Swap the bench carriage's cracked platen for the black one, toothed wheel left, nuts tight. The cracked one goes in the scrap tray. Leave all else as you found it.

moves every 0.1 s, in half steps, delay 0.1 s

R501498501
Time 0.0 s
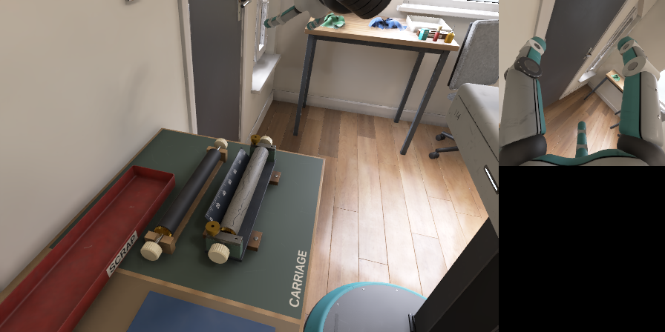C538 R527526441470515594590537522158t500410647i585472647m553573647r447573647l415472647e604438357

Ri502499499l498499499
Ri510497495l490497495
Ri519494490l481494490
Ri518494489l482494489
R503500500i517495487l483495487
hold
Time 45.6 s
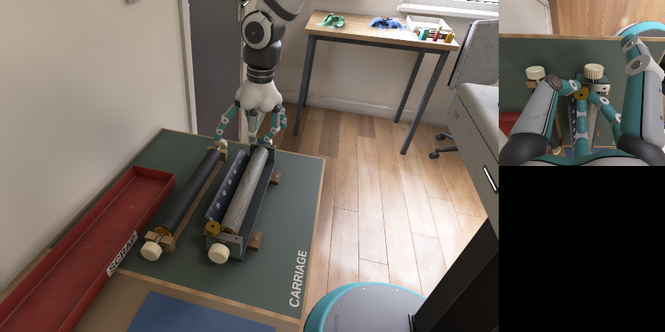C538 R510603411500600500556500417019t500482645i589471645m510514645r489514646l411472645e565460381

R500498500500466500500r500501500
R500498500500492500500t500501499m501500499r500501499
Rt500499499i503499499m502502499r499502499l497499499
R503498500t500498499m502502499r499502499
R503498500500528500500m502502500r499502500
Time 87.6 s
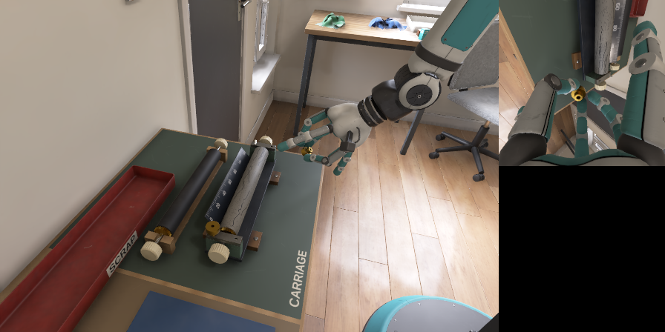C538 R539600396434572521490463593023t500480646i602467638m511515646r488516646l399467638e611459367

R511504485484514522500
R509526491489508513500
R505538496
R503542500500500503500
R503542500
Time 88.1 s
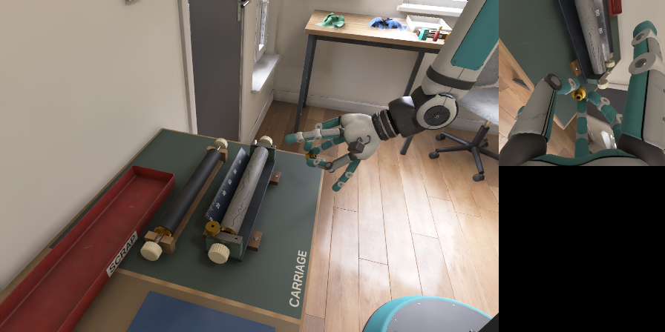C538 R541603393424562520505476597023t500480646i602467638m511515646r488516646l399467638e607464370

R503542500
R502542499
R502538499
R501526502
R503516500
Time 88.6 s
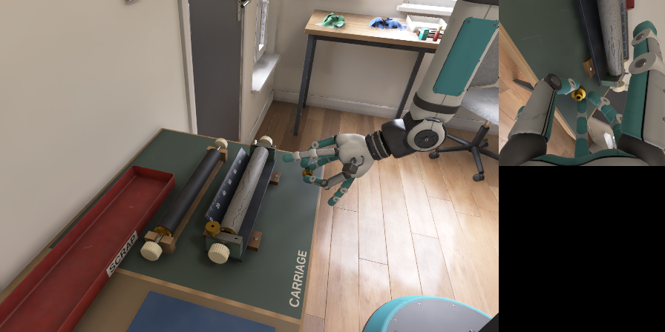C538 R541615393424562520506476597023t500480646i602467638m511515646r488516646l399467638e600475374

R503510500
R503508500
R506504498
R510500497
R510500497
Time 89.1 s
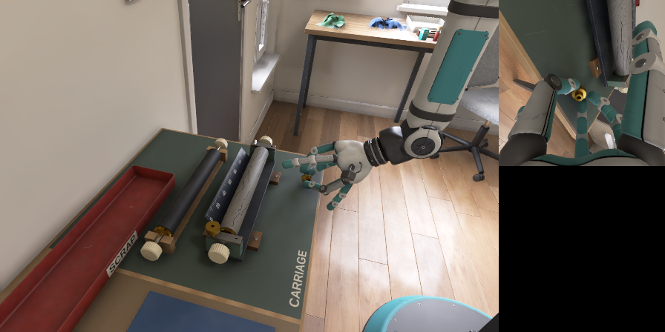C538 R542618393424562520505475597023t500481646i602467638m511515646r489516646l399467638e598478376

R510500497
R509500499
R507500500
hold
hold
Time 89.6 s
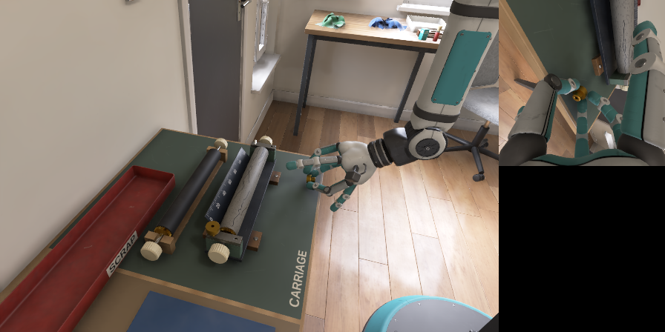C538 R544619392424562520505476597023t500481646i602467638m511515646r489516646l399467638e598478376

Rm500499500r500498500
Rt500501500r500499500
Rt500499500m500501500r500500499
Rr500500499
Rt500499500m501502500r500501500
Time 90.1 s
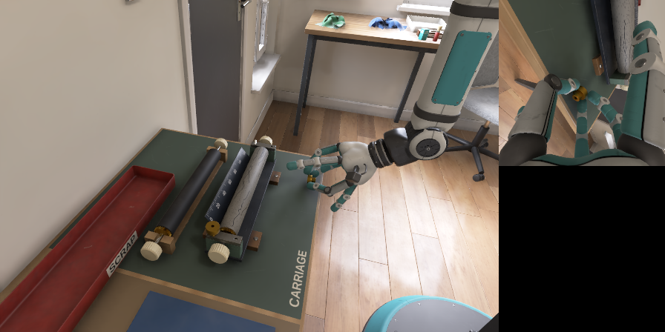C538 R544619392424562520505476597023t500480646i602467638m511515646r488517646l399467638e598478376

Rt500499500r499501500
Rt500498500m502502500r499502500
Rt500496500i501500500m503503500r498503500l499500500
Rt500496500i504499497m503504500l495499497
Ri507498495m502503501r498502501l493498494
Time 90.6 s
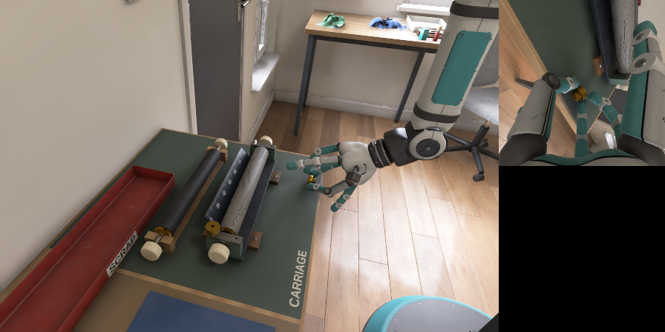C538 R544619392424562520505476597030t500476646i604467637m513518646r487519646l397467638e598478376

Ri506497494m502502501
R506492498i508497493
R512484496
R516480495i506498494
R518478497i503499497
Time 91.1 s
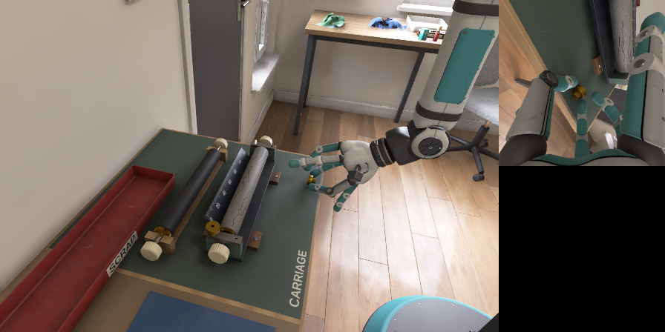C538 R545617392424562520505476597035t500475646i610464632m515520646r485520646l395466636e599477376

R515476497
R512472499i503499497
R509460499t500499500
R504444499
R503438500
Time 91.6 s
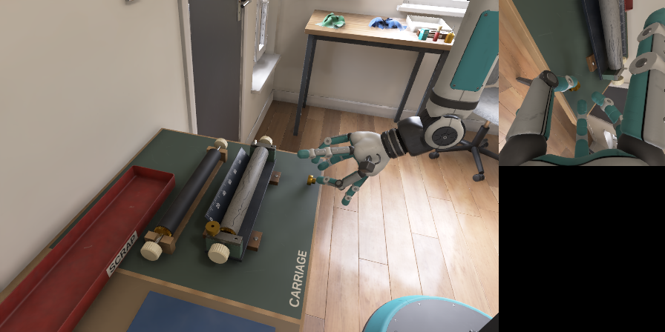C538 R548610391424562520505475597035t500474646i612464630m515521646r485520647l395466636e604470374

R501438502
R503448500
R502462499
R500478500
R501486502
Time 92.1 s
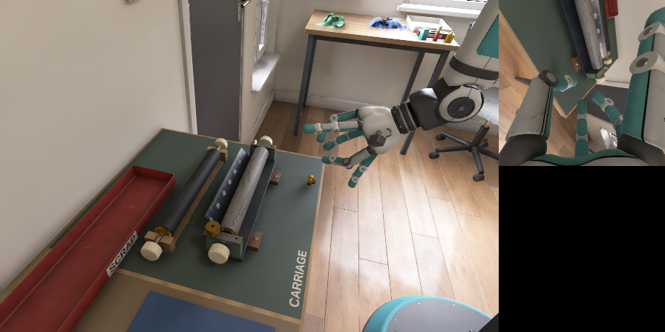C538 R549596391424562520505476597035t500474646i612464630m515521646r485520647l395466636e614457368

hold
R501496502
hold
hold
R498486504507496485500t500499500m501501500r499501500
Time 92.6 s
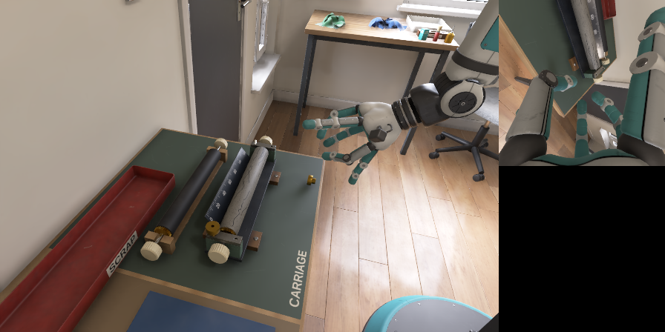C538 R548594391424562520505476597035t500474646i612464630m515521646r485520647l395466636e616456367

R496476508517490468500t500498500m501502500r498502500
R493480510525478460500m502503500r498503500
R491494511530466453500m501502500
R489504515532454452500
R491512511530452456500
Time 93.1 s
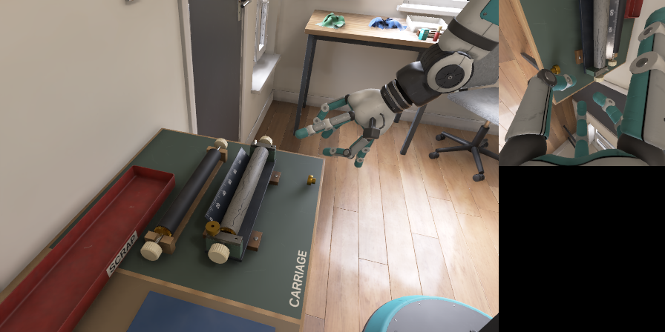C538 R547592393441577522481461590041t500472646i612464630m517523646r483523647l395466636e621450360

R496512508519464469500
R500506503510480483500
R501502502506486491500
R501502502504488492500
R500502503504488492500
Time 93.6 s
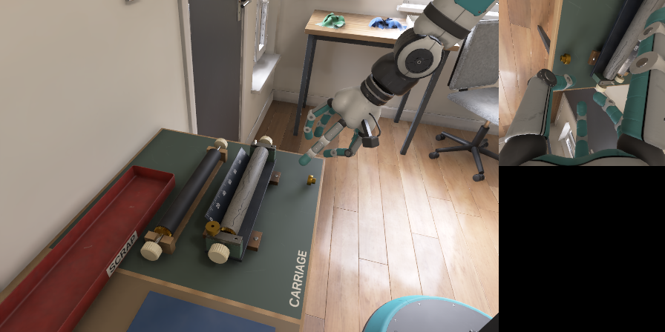C538 R545594395455587520446456572041t500472646i612464630m517523647r483524647l395466636e619451360

R498504501504488492500
R498504501504488492500
R501502502504490492500
R502502503504490492500
R500502503503486490500
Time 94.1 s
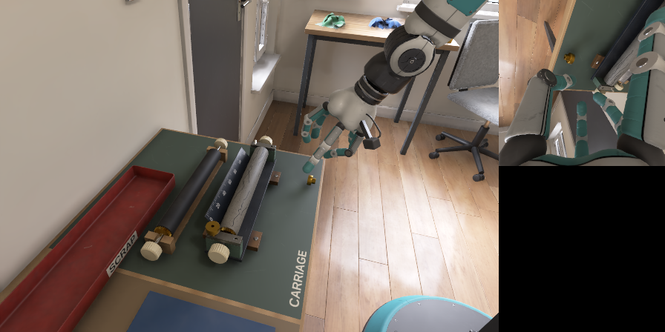C538 R545596395460590519435458564041t500472646i612464630m517523647r483524647l395466636e618452360

R497506500505474484500
R496508498506462478500
R496510498506454474500
R495514496505446469500
R493518493503440466500
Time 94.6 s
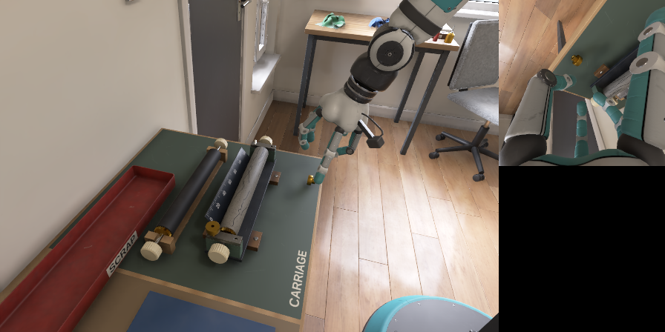C538 R544599395473595514412470536041t500472646i612464630m517523647r483524647l395466636e613456362

R494530492494442465500
R496540491490450465500
R498540494490468475500
R500532497493488487500
R504520499495498494500
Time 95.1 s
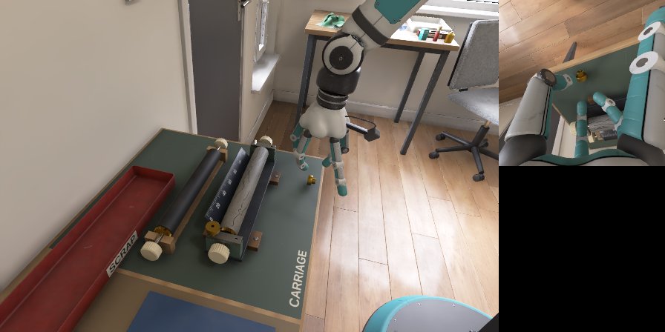C538 R543608392498600501400498496041t500472646i612464630m517523647r483524647l395466636e603466366

R504510499
hold
hold
hold
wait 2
R500478500t500501500i501500499m500499500r501499500l492497493
